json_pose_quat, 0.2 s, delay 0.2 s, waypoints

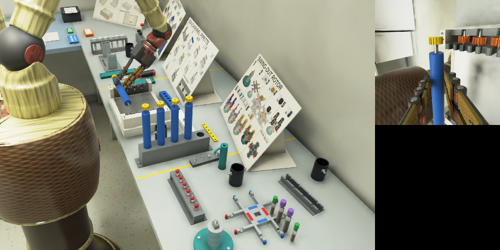R 358 309 143, -71 -15 -68, 69 3 -73, 27. Base. Camera 121 -1006 886, 31 75 -59, 93 -36 3
{"arm": {"position": [0.358, 0.309, 0.143], "rotation": [0.231, -0.618, -0.678, 0.324], "gripper": 0.027}, "base": [0.000, 0.000, 0.000]}

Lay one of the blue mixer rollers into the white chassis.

{"arm": {"position": [0.358, 0.309, 0.132], "rotation": [0.231, -0.619, -0.679, 0.321], "gripper": 0.019}, "base": [0.000, -0.001, 0.000]}
